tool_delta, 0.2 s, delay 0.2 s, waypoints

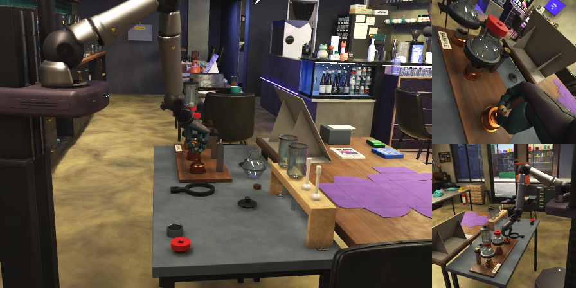R -65 443 1561, 0 100 0, 74 0 67, 15, tips 15 32 124, 24 61 125, 6 62 125, -10 43 56, -22 42 51. Base. Camera 544, 1 26 97, 100 -3 0

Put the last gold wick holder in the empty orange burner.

R487502504500500500485t501512497i499496499m500494498r500500500l501499500 B500500500
